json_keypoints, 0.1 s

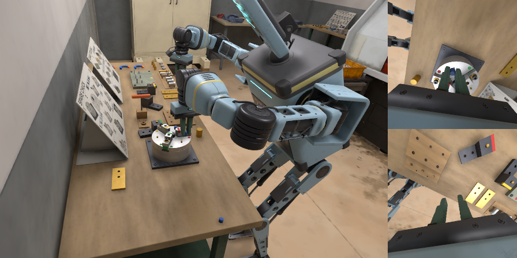R 385 -432 182, 0 -1 -100, 68 -73 1, 26. L 477 37 143, -1 1 -100, 99 16 -1, 13. Base. Camera 714 813 661, -28 -80 -53, -96 28 8
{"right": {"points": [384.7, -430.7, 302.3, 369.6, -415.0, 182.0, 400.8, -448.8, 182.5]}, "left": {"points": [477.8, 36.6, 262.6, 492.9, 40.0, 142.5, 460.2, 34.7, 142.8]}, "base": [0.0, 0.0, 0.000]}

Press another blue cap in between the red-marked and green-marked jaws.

{"left": {"points": [487.1, 24.3, 245.6, 496.6, 26.6, 125.6, 477.1, 22.4, 125.6]}}
